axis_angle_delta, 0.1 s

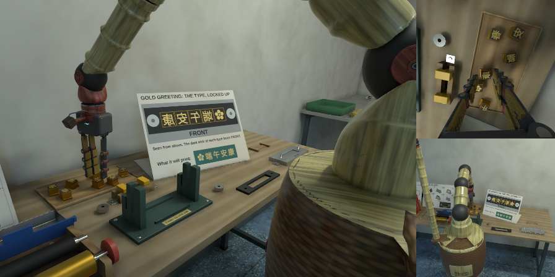R 743 -16 860, 0 0 -100, 100 6 0, 34. Base. Camera 95 528 1229, 44 -85 -30, -88 -48 6

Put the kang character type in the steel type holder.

position: 0.0 0.1 -1.1
base: 0.0 0.0 0.0
